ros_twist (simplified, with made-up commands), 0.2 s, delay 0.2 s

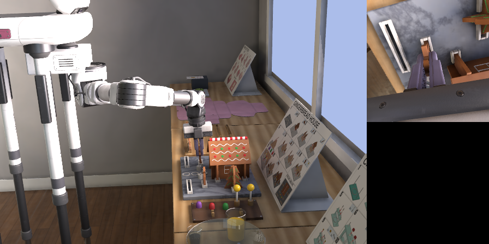R 652 -20 863, 5 1 -100, 100 2 5, 6. Base. Camera 589 -1731 1529, 0 95 -30, 100 -1 -4

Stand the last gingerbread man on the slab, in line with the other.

twist: {linear: {x: -0.001, y: 0.001, z: -0.002}, angular: {x: 0.00, y: 0.00, z: 0.00}}
gripper: {position: 0.004}
cmd_vel: {linear: {x: 0.000, y: 0.000}, angular: {z: 0.00}}
